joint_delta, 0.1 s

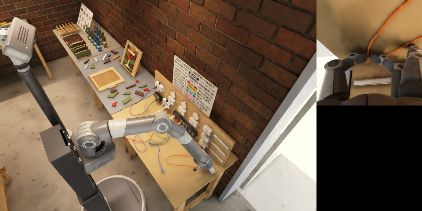R joints 22 82 -20 65 -89 -37 13, 722 -343 854, 46 5 -89, 8 99 9, 5, tips 0 -18 158, 30 111 168, 0 11 159, -30 109 170. Torso joints 987. Base. Camera 19 -713 2280, 38 56 -74, 83 -56 0

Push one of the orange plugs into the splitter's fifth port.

R500501500500501501498495t500517489i500497502m500478486r500500500 B500500500
